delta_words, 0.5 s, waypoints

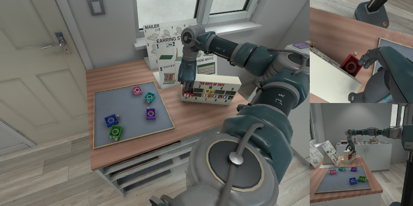R 164 437 544, 6 87 50, -8 50 -86, 64, tips 15 7 124, 24 86 126, 6 86 125, -10 40 66, -22 39 60. Base. Head -50 48. Camera 1420, 0 74 67, 100 0 0

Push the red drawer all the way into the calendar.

R right 4 down 3 near 2 tipaway 1 cw 2 tipleft 1 close 1i500500500m500500500r500500500l500500500 B500500500
